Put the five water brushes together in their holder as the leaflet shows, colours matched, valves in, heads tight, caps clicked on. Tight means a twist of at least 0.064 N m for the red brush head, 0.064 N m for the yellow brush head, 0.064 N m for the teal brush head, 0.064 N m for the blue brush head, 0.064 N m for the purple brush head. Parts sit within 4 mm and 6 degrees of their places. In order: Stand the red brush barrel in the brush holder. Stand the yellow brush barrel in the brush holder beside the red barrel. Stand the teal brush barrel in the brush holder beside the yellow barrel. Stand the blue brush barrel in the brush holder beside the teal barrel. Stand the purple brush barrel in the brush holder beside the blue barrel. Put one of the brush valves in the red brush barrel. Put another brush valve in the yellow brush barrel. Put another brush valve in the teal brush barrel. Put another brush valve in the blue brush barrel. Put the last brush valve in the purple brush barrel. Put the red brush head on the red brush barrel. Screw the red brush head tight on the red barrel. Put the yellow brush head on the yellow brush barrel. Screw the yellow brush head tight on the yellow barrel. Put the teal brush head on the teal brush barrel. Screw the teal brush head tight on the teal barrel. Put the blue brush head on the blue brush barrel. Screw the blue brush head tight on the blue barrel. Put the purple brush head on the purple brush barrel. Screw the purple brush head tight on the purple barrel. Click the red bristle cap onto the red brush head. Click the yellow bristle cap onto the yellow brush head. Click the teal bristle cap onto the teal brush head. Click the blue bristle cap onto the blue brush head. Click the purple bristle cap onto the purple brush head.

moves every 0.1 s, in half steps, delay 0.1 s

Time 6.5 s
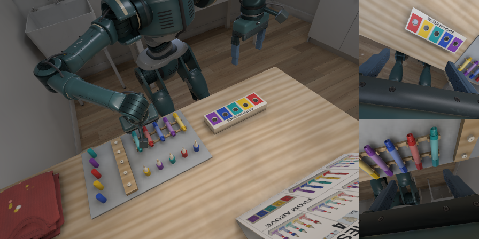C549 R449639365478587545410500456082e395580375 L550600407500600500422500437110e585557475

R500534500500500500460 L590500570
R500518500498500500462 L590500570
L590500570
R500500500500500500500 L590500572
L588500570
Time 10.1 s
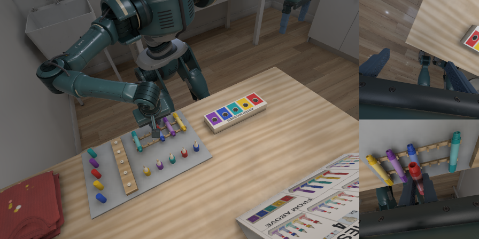C549 R464638370486596526410498456015e399579373 L596600443500600500422500437110e598563516

R612484530461502482500
R612486530459502480500
R610484530459502480500
R608484531459502480500
R612482530459502482500
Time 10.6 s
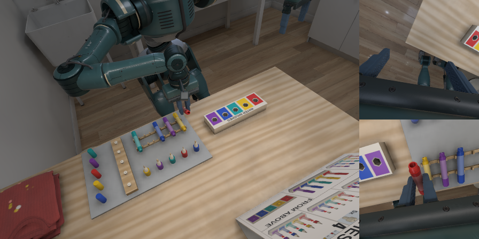C549 R493634378503599489409498459015e418579367 L595600443500600500422500437110e598563516

R610482530459504482500
R610480530459504480500
R610480532459502480500e629486511
R608480533459502482500e631486523
R608478531459502482500
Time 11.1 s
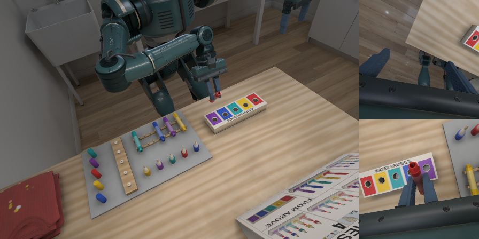C549 R522629386518586452408498462015e452578368 L596600443500600500422500437110e598562516

R608478533459502482500e624480546
R608478535459502482500e625450562
R606482535459502482500e620444576
R600500531461502484500e611462586
R588522528467500486500e590496581
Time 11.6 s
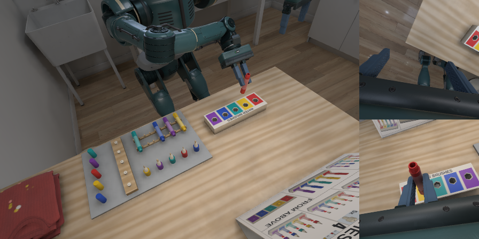C549 R550625395528559424407499464015e484568386 L596600443500600500422500437110e598563516

R557540517480500491500
R524544507490500497500
R504530500
hold
hold
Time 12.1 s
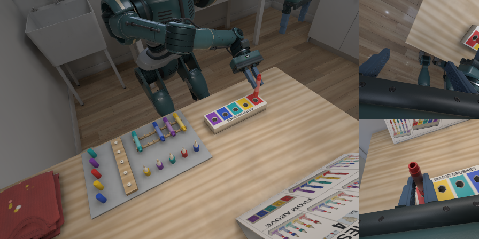C549 R558632397531549419407500464015e492573394 L595600443500600500422500437110e598563516

hold
R502518496
R504534494
R502540496
R500536500
R500534500
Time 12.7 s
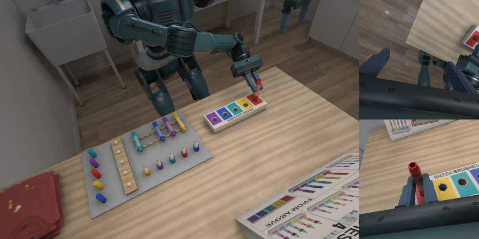C549 R558639397531549419407499464015e493577395 L596600443500600500422500437110e598563516

R500530500
R500520500
hold
hold
hold
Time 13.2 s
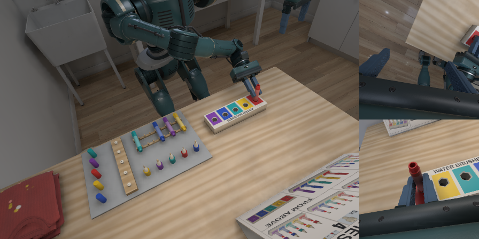C549 R559643397531549419407500464015e493579396 L595600443500600500422500437110e598563516

R500504500502500502515
R500502500
hold
R498494502
R491484520
R480474539502500500500
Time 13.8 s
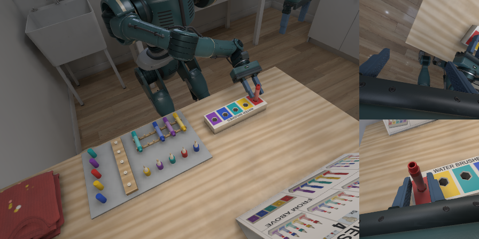C549 R558643397531550419407499464030e493579396 L596600443500600500422500437110e598563516

R450472545516498507500
R421480530533498514500e459454452 Le500500498
R404494501545498520500e428454426
R401510477553498523500
R400518465557498525500
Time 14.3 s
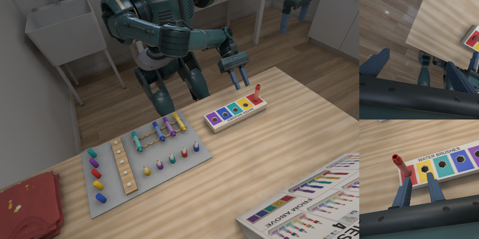C549 R541639403525571435408498462030e480570382 L596600443500600500422500437110e598563516

R398518461557498525500e364514419
R398516461557498523500
R398518461557498523500
R400516463555498525500
R400514463555498525500
